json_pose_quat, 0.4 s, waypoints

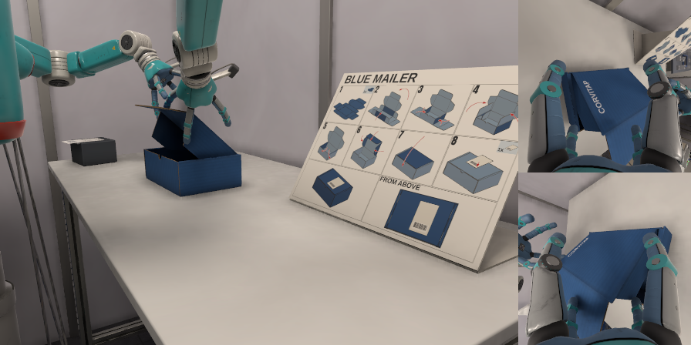R 478 -77 181, 32 71 -62, -57 -38 -73, 126, tips 0 -73 123, 73 0 123, 0 73 123, -73 0 123. L 514 120 206, 30 -61 -73, 58 -49 65, 126, tips 0 73 123, 73 0 123, 0 -73 123, -73 0 123. Base. Camera 74 -947 244, 54 82 -21, 83 -55 -2
{"right": {"position": [0.478, -0.077, 0.181], "rotation": [0.433, -0.831, 0.350, -0.012], "gripper": 0.126, "thumb": [0.000, -0.073, 0.123], "index": [0.073, 0.000, 0.123], "middle": [0.000, 0.073, 0.123], "ring": [-0.073, 0.000, 0.123]}, "left": {"position": [0.514, 0.120, 0.206], "rotation": [0.366, 0.862, 0.351, 0.026], "gripper": 0.126, "thumb": [0.000, 0.073, 0.123], "index": [0.073, 0.000, 0.123], "middle": [0.000, -0.073, 0.123], "ring": [-0.073, 0.000, 0.123]}, "base": [0.000, 0.000, 0.000]}

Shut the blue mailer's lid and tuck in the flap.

{"right": {"position": [0.478, -0.078, 0.181], "thumb": [0.000, -0.072, 0.123], "index": [0.072, 0.000, 0.123], "middle": [0.000, 0.072, 0.123], "ring": [-0.072, 0.000, 0.123]}, "left": {"position": [0.586, 0.102, 0.204], "rotation": [0.242, 0.903, 0.352, 0.047], "thumb": [0.000, 0.072, 0.123], "middle": [0.000, -0.072, 0.123], "ring": [-0.072, 0.000, 0.123]}}
